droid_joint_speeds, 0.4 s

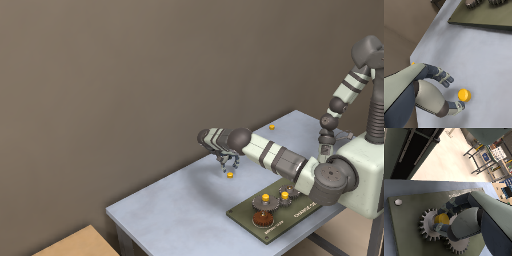R joints 139 22 21 135 0 -25 -113, 285 -102 60, 1 -6 -100, -50 86 -5, 14, tips 15 23 104, 24 48 105, 6 52 104, -9 37 47. L joints 106 17 30 57 -6 -59 -96, 589 126 46, 0 0 -100, 11 99 0, 39, tips 12 -14 104, 20 -65 106, 6 -65 105, -8 -34 55. Torso joints 728. Base. Camera -586 1197 1209, 68 -52 -52, -63 -77 -6

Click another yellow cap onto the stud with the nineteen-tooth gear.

[0.04, 0.01, 0.01, 0.02, 0.00, -0.02, 0.02, 1.00, 0.000, 0.000, 0.000, 0.000, 0.000, 0.000, 0.002, -0.002, -0.004, 0.000, 0.000, 0.000, 0.01, 0.00, 0.00, 0.01, 0.00, 0.01, 0.00, 0.52, 0.000, 0.000, 0.000, 0.000, 0.000, 0.000, 0.000, 0.000, 0.000, 0.000, 0.000, 0.000, 0.001, 0.000, 0.000, 0.000]
